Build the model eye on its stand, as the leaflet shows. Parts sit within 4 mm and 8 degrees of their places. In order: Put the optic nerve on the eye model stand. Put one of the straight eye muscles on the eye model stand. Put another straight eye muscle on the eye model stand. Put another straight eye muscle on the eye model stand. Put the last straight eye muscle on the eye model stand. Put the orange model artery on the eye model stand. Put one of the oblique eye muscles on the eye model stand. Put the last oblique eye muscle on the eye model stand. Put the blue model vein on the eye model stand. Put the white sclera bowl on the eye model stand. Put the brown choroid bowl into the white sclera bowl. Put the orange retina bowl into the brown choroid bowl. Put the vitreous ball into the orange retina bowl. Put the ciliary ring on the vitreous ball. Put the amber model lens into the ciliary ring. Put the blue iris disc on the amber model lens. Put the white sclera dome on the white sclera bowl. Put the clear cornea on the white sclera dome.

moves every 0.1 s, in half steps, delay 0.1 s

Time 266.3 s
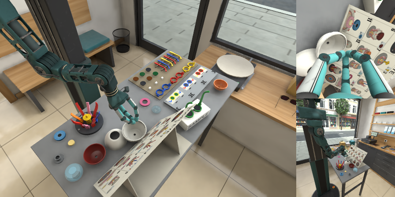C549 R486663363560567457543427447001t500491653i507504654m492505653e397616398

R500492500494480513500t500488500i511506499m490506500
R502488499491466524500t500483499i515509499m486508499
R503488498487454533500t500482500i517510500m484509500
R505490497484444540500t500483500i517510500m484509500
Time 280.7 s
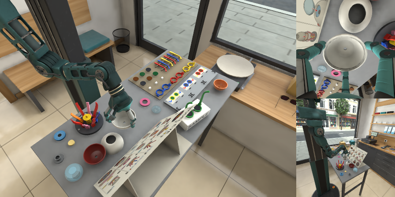C549 R474665369500600500426500568106t500437653i552530653m447531652e398616399

hold
hold
R500488500
R497474499500502500500
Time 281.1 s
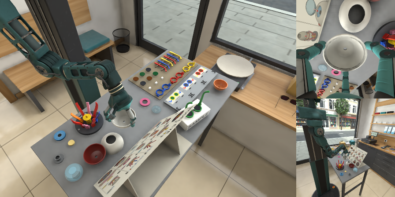C549 R474663369500600500427500568106t500437653i552530653m447531652e398616399

R484460500500508500500
R466452502502518499500
R443450506502530499500
R424450509501538497500
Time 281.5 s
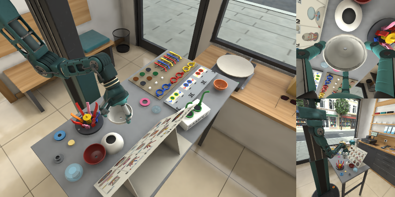C549 R467655369501600501436500577106t500437653i552530653m447531652e395617400

R414454512499542498500i476488498
R409462513500544500500i476488498
R408476514500544500500i476488498
R407488512499542503500i476488498
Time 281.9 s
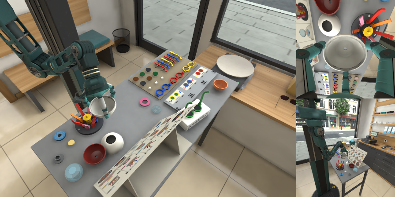C549 R445646372503600499467502594106t500437653i552530653m447531652e384621403

R406500515500540504500i476488498
R410510517501538506500i476488498
R434530514501528506500i476488498
R462548507502514503500i476488498
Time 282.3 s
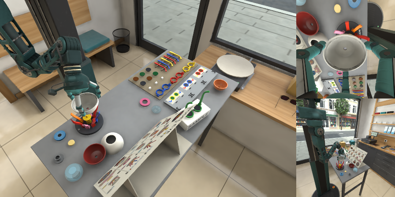C549 R430649375501600500489500599106t500437653i552530653m447531652e372623406

R483552503501506502500i476488498
R496542500i476489498
R500524500i476489498
R500508500i476489498
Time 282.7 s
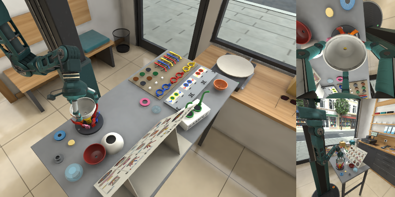C549 R428658375500600500491500600106t500437653i552530653m447531652e367623408

Ri476489498
Ri476489498
Ri476489498
R500504500i476489498
R500510500i476489498
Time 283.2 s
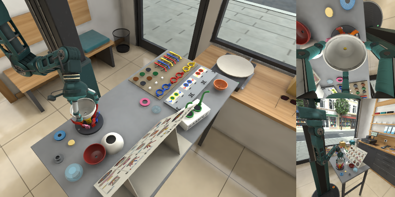C549 R428658375500600500491500600106t500437653i552530653m447531652e366623408

R500514500i476489498
R500516500i476489498
R500516500i476489498
R498514501i476489498
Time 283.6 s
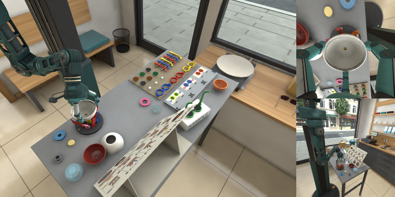C549 R428661375500600500491500600106t500437653i552530653m447531652e365623408

R500512500i476489498
R500510500i476489498m524485498
R500506500i476489498
R500506500i476489498
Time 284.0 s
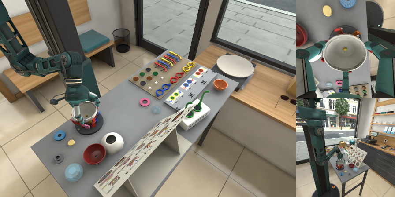C549 R428664375500600500491500600106t500437653i552530653m447531652e365623408

Ri476489498
Ri476490498m524485498
Ri476490498m524485498
Ri476490498m524485498
Rt500513500i482492499m518489499
Rt500504500i494497500m506496500
R500500500t500499500i501500500m499500500
R500498500t500499500i501501500
Rt500498500i501501500m499501500
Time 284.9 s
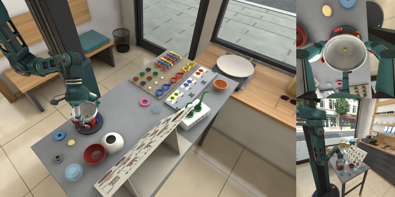C549 R428664375500600500491500600110t500435652i553531652m445532652e365623408

R500496500t500498500i502501500m499501500
R500494500t500495500i505503500m495503500
R500492500t500494500i508504500m493504500
R500492500m495503500
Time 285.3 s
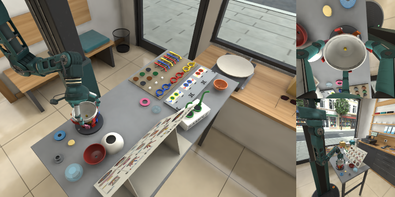C549 R428663375500600500491500600123t500429652i560534653m439535652e365623408

Rt500498500
hold
hold
hold
R500488500t500505500i498499500m503499500
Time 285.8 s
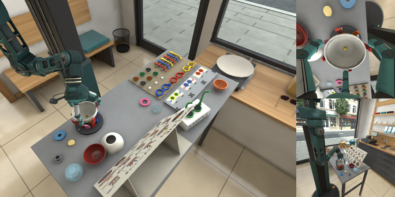C549 R428662375500600500491500600126t500428652i562536653m438536652e365623408

R502474499t500511500i493496500m507496500
R513464487499504498500t500508500i499499500m501499500
R531462470498510497500i494497501m506497501
R550470440495518491500t500496500i498499500m502499500
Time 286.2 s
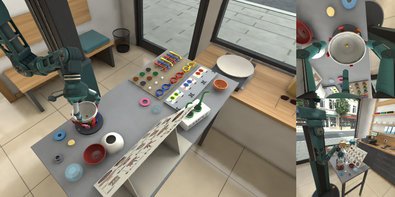C549 R432655371502600499496501600112t500437653i557533653m444532653e371623406

R567482413492524486500t500499500i496498500m504498500
R575492399492526484500t500502500i497498500m503498500
R570504399494528487500t500504500i497498500m503498500
R551536411499532494500t500504500i497498500
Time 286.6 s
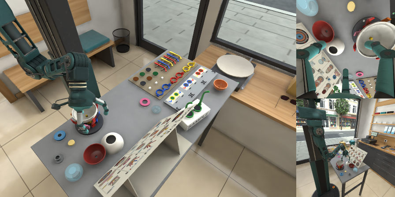C549 R446653352511599494514505599107t500438653i553531653m447531653e386620398

R529568420504536500500t500501500m503498500
R502568422510530508500t500508500i489493500m512493500
R481550423509522515500t500499500i499500500m501500500
R478540441508514514500t500506500i493496500m507496500
